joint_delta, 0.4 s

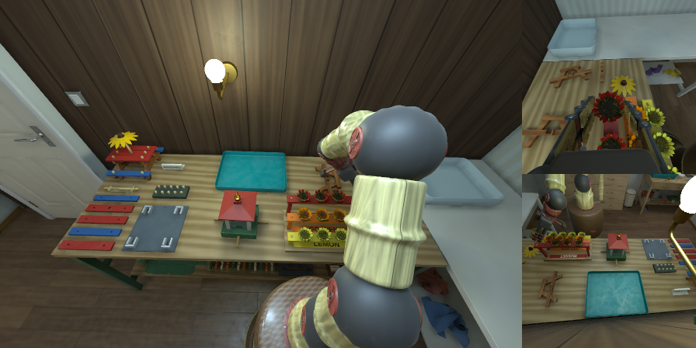R joints 30 2 33 101 -55 52 120, 389 -416 270, -24 -61 -76, -93 37 0, 56. Torso joints 236. Base. Camera 49 160 927, 63 -24 -74, -35 -94 0

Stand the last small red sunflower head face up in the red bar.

R500511488517476500527496 B500500500
